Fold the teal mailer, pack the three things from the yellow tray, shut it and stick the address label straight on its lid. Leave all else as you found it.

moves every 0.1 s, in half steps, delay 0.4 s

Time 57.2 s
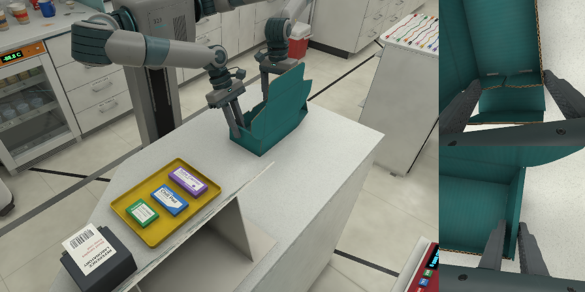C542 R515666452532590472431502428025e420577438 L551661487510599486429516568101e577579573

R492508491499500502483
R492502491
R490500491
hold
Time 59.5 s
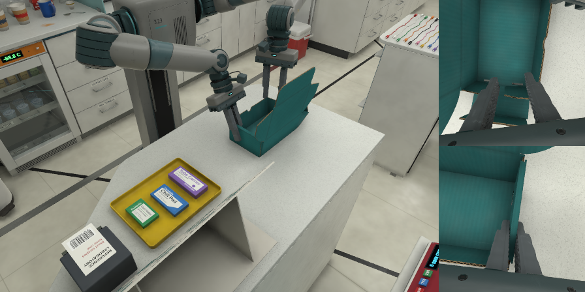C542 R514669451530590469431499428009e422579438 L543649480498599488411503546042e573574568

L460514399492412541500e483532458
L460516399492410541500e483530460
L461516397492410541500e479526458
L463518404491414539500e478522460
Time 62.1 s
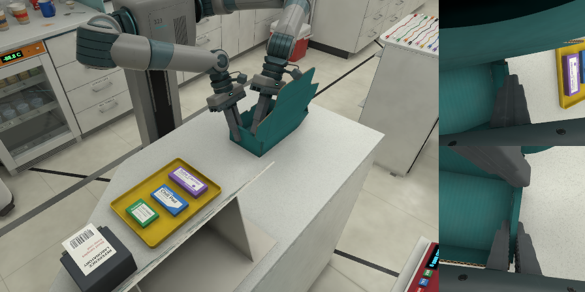C542 R514670451530590469430499428009e422579438 L525654441473586457440450437000e565583551

R499498502 L502540507
L504546507
L504546507
hold
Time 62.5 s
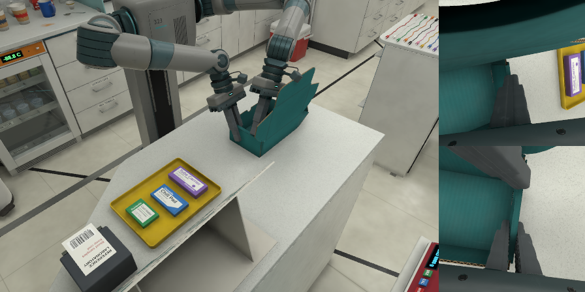C542 R514670451530590469431498428009e423579438 L525656440473586457440450437000e565584551

R499498502498500501507
L502542507
L503528505
L501512504
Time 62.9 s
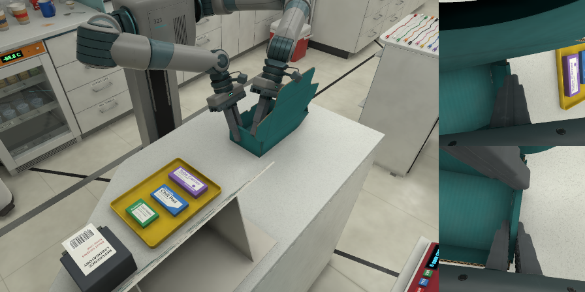C542 R514670451529590469431498428009e423579438 L525657440472585455441448438000e566586552

L501510504
L501508504
hold
hold
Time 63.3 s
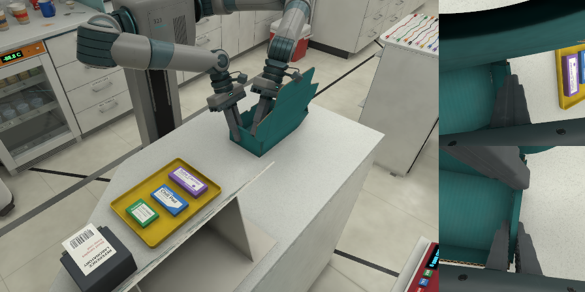C542 R514670451529590469431498428009e423579438 L525657440471584455441447439000e567586552

hold
R499498502497500503500
R499498502496500505500
L501518504
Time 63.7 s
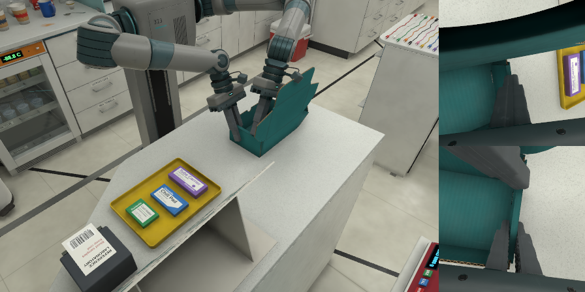C542 R514670451529590469431498428009e423579438 L525656441472586457441449438000e566585551

L501530504e496508493
R499498502 L503540505e496514491
L502548507e498520491
L502548507
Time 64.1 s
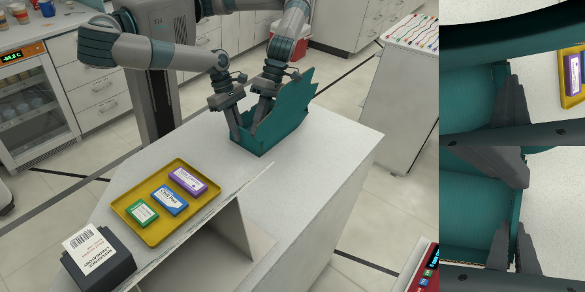C542 R514670451529590468431497428010e423579438 L525656441473586457441449437000e566585551

hold
hold
L503546505
L501528504
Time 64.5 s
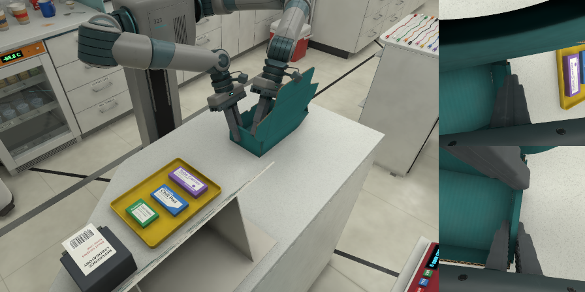C542 R514670451529590468431497428010e424579438 L525657441472585455441448438000e566585551

L501512504
L499508502
hold
hold
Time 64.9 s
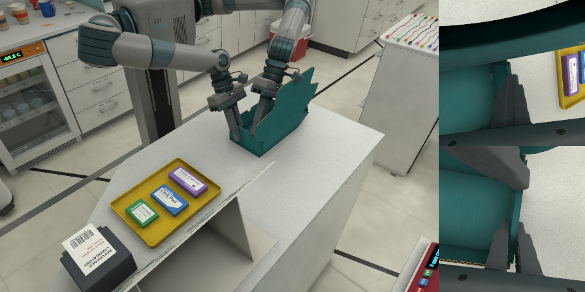C542 R514670451528590468431497428010e424579438 L525657441471584455441447439000e566586552

hold
R499498502495500503505 L499506502
R499498502494500505500
L501516504
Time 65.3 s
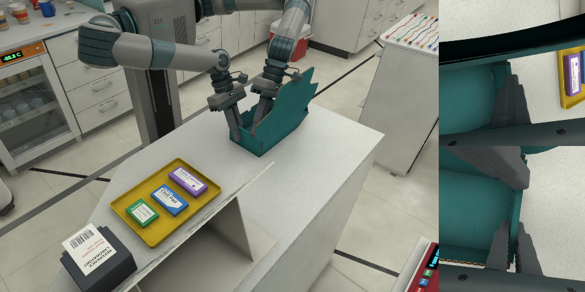C542 R514670451528590468431497428010e423578438 L525657441472586457441449437000e566585551

L501528504
L503540505
L503550505
L503552505
hold
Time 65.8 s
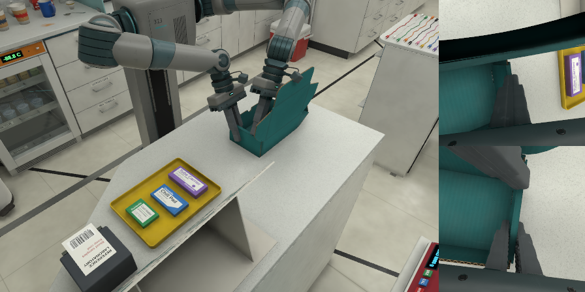C542 R514670451528590468431496428010e424578438 L525656441473586457440450437000e565584551

hold
L503548505
L501530504
L499512502
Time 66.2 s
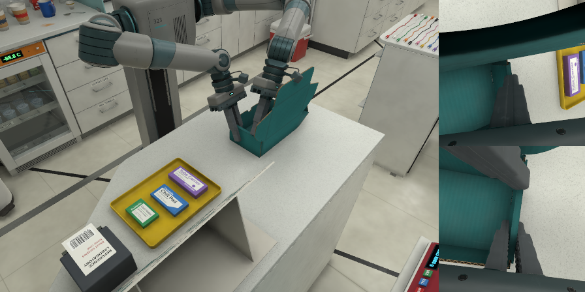C542 R514670451528590468431496428010e424578439 L525657441472585455441448438000e566586552

L499508502
Le487488488
hold
hold
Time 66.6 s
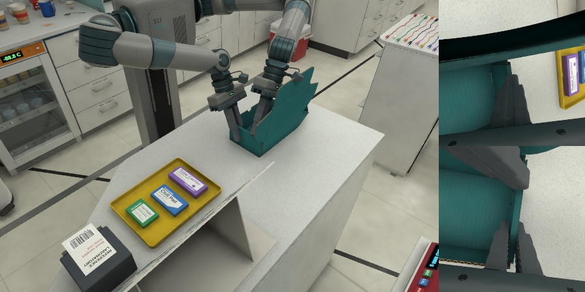C542 R514670451528590468431496428010e424578439 L525657441471584455441447439000e567587552

hold
hold
R499498502494500505507 L499516502
L501524504
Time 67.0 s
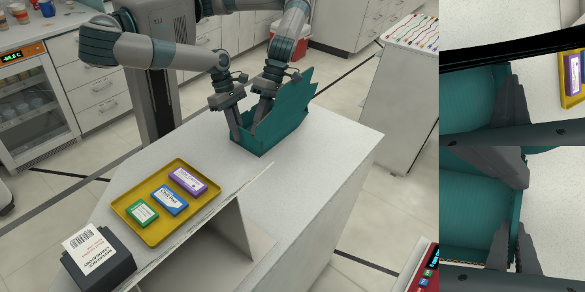C542 R514670451528590468431496428010e424578439 L525657441472586457441449437000e565585551

L501528504
R499498502497500503507 L501534504
hold
hold
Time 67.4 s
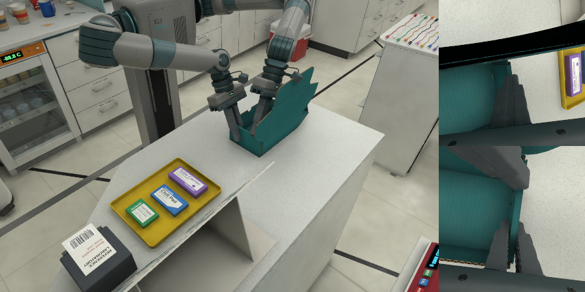C542 R514670451528590468431496428010e424578439 L525657441473586457440450437000e565584551

R499498502498500501507
hold
hold
hold
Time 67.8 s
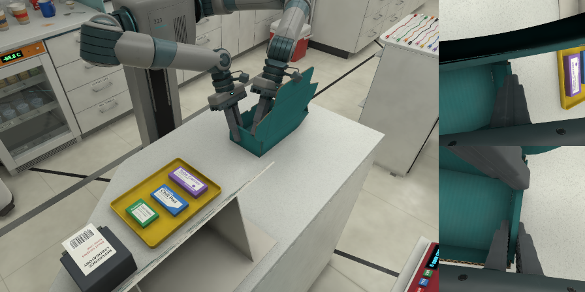C542 R514670451527590467431494428011e425578439 L525657441472585456441449438000e566585551

hold
hold
hold
R499498502500500500490 L501522502504502495500
